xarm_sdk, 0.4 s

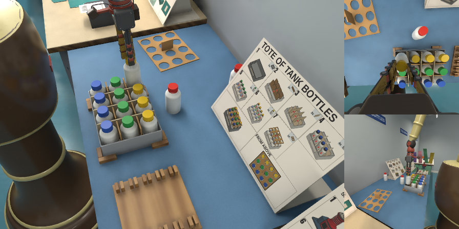R 448 -89 202, 2 0 -100, -1 -100 0, 32. Base. Camera 322 -855 777, 22 63 -75, 94 -34 0
arm.set_servo_cartesian([447.9, -89.1, 201.9, 179.8, -1.2, -0.3])
arm.set_gripper_position(203)
base.move(0.0, 0.0, 0.0)

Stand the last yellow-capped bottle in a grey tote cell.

arm.set_servo_cartesian([448.5, -89.0, 178.2, 179.8, -1.3, -0.3])
arm.set_gripper_position(154)
base.move(0.2, 0.1, 0.0)
